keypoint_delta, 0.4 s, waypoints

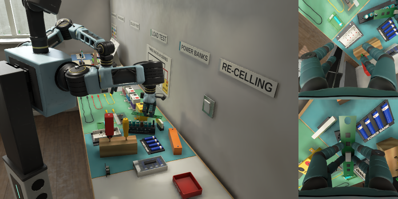R 18 624 1150, 0 100 0, -28 0 -96, 14, tips 19 -15 130, 19 15 130, -19 15 130, -19 -15 130. L -212 476 1143, -2 100 1, 91 2 -41, 62, tips 19 39 131, 19 -39 131, -19 -39 131, -19 39 131. Base. Camera 762, 1 42 91, 100 -3 0

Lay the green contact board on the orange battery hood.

R610508421507500478495499519t500506498i500490496m500490496r500511496 L502500499503501498495500501t500500500i500500500m500500500r500500500 B500500500
